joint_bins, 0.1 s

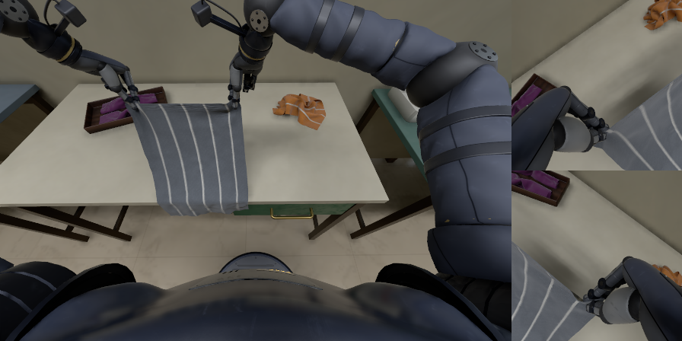R joints 98 17 -82 89 84 -78 66, 534 58 1107, -30 19 -94, 94 22 -25, 0, tips 15 40 125, 25 46 124, 6 51 127, -10 43 56, -22 42 51. L joints 125 66 -117 93 110 -69 20, 530 335 1107, -29 -20 -94, -95 17 25, 0, tips 14 -42 125, 24 -47 125, 7 -50 127, -10 -43 56, -22 -42 51. Torso joints 706. Base. Head 0 57. Camera 120 0 1404, 54 0 -84, 0 -100 0

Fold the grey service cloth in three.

125 125 127 119 127 130 121 0 128 128 128 128 128 128 128 128 128 128 128 128 128 128 128 121 123 129 121 129 133 124 1 128 128 128 128 128 128 128 128 128 128 128 128 128 128 128 128 128 128 128 128 128
